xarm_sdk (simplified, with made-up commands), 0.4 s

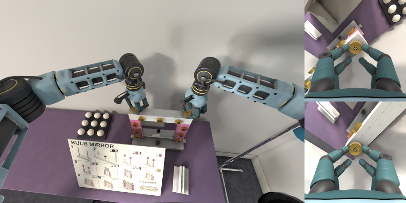R 447 -188 1062, -1 0 -100, 84 54 -1, 25, tips 19 -20 132, 19 21 132, -19 17 131, -19 -17 131. L 480 51 1060, 0 0 -100, 76 65 0, 25, tips 19 21 132, 19 -20 132, -19 -17 131, -19 17 131. Base. Head -2 52. Camera 130 -3 1546, 61 -3 -79, -4 -100 0
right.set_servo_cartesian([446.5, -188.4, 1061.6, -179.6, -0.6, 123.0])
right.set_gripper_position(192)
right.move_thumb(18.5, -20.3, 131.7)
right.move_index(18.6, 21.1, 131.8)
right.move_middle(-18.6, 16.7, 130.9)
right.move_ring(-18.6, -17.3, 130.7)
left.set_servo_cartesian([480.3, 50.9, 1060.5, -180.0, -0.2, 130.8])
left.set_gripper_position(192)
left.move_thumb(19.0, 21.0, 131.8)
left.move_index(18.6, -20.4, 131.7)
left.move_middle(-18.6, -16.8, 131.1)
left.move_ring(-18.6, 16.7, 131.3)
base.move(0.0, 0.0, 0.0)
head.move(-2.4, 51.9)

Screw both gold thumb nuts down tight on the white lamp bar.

right.set_servo_cartesian([430.1, -190.0, 1060.8, -179.2, 0.2, 70.4])
right.set_gripper_position(56)
right.move_thumb(18.5, -2.0, 124.3)
right.move_index(18.6, -7.4, 119.6)
right.move_middle(-18.6, -5.8, 120.9)
right.move_ring(-18.6, 5.0, 121.0)
left.set_servo_cartesian([463.0, 46.4, 1060.2, -179.6, 0.6, 74.0])
left.set_gripper_position(58)
left.move_thumb(18.1, 2.6, 123.9)
left.move_index(18.6, 4.6, 119.9)
left.move_middle(-18.6, 6.9, 119.0)
left.move_ring(-18.6, -7.5, 119.1)
